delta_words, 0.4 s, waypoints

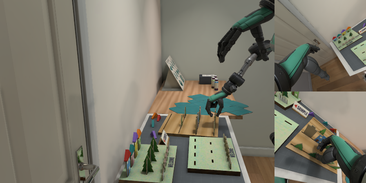R 401 517 1420, -1 100 0, -96 -1 29, 16, tips 15 32 124, 23 62 126, 7 62 126, -10 40 66, -21 39 60. L 297 115 779, 0 100 0, 98 0 -19, 96, tips 15 12 123, 21 -106 124, 4 -106 125, -13 -107 122, -28 -104 102. Base. Camera 621, -1 25 97, 100 4 0

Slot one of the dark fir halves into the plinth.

R right 1 down 17 away 2 cw 1 close 1t500500500i500498500m500498500r500500500l500500500 L right 0 B500500500
